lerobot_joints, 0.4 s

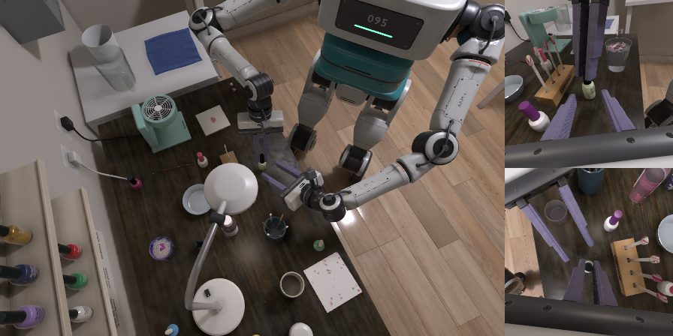R joints 60 49 -69 117 -119 80 33, 470 -163 81, 29 17 -94, 50 -87 0, 15. L joints 62 7 -78 46 -53 67 -92, 487 -118 52, -30 -81 -50, -94 34 0, 50. Torso joints 325. Base. Camera 858 41 994, -34 -21 -91, -46 89 -4
{"right_j1.pos": 60.1, "right_j2.pos": 49.3, "right_j3.pos": -69.0, "right_j4.pos": 116.8, "right_j5.pos": -118.8, "right_j6.pos": 79.7, "right_j7.pos": 33.3, "right_grip.pos": 11, "left_j1.pos": 62.3, "left_j2.pos": 7.2, "left_j3.pos": -78.1, "left_j4.pos": 46.2, "left_j5.pos": -52.9, "left_j6.pos": 67.0, "left_j7.pos": -92.4, "left_grip.pos": 39, "t1.pos": 324.5, "forward.pos": 0.0, "left.pos": 0.0, "turn_left.pos": 0.0}

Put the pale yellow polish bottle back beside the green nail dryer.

{"right_j1.pos": 61.0, "right_j2.pos": 49.4, "right_j3.pos": -68.5, "right_j4.pos": 117.1, "right_j5.pos": -117.9, "right_j6.pos": 80.6, "right_j7.pos": 33.4, "right_grip.pos": 7, "left_j1.pos": 62.3, "left_j2.pos": 7.3, "left_j3.pos": -78.1, "left_j4.pos": 46.3, "left_j5.pos": -52.9, "left_j6.pos": 67.0, "left_j7.pos": -92.4, "left_grip.pos": 39, "t1.pos": 324.6, "forward.pos": 0.1, "left.pos": 0.1, "turn_left.pos": 0.0}
